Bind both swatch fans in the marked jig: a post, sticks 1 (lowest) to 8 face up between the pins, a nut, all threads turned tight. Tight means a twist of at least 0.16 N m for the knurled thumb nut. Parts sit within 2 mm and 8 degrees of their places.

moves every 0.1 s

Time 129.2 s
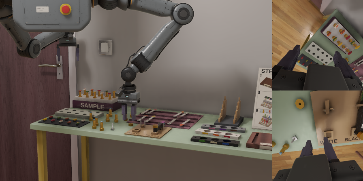C511 R490630749501600499595499469033e552508755 L405576870500600500599500512094e368550792

R455500521501484500500
R458501519500484500500
R468505514500487500500
R480508510500492500500
R491506504500496500500
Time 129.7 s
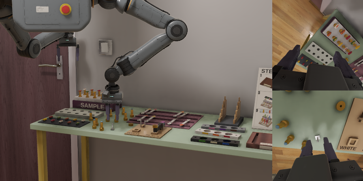C511 R473632757501600500600499491033e546525752 L404576869500600500599500512094e368550792

hold
hold
hold
R501509500500501501500
R502517500
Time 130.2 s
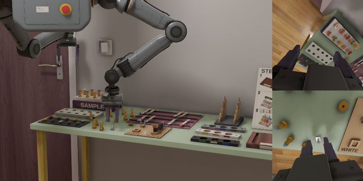C511 R472634757500600500600500492033e545526752 L405576870500600500599500512094e368550792

R501516500
R500511500
R500506500
hold
hold
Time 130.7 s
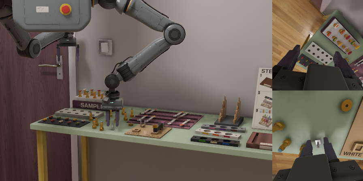C511 R473640757500600500600500492033e544529750 L405576869500600500599500512094e368550792

R500499500499500500467
hold
R500500500500500500500
hold
hold
